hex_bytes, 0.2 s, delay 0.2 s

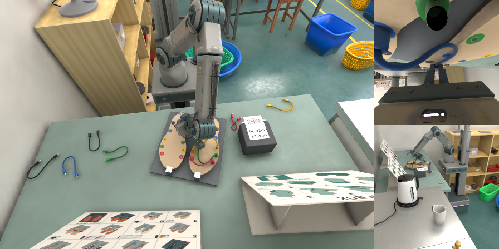R -79 669 482, -43 65 63, -82 0 -57, 9. Camera 1516, -6 82 57, 100 8 0

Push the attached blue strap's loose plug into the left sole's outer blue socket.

7D07B0716872904869FF6
